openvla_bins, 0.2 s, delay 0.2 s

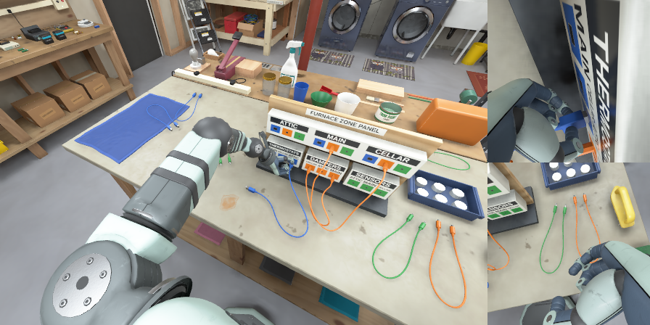R 500 151 310, -78 19 60, 63 26 73, 20, tips 13 17 91, 14 62 92, 5 37 62, -8 34 55. L 196 8 799, 99 -3 17, 9 -75 -65, 1, tips 10 -29 90, 15 -49 94, 5 -37 53, -8 -36 47. Base. Head 32 49. Camera 680, 0 -66 -75

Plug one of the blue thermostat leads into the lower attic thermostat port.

128 128 128 128 128 128 64 128 128 128 128 128 128 128 128 128 128 128 128 128 126 128 128 128 128 2 128 128 128 128 128 128 128 128 128 128 128 128 128 128 128 128 128
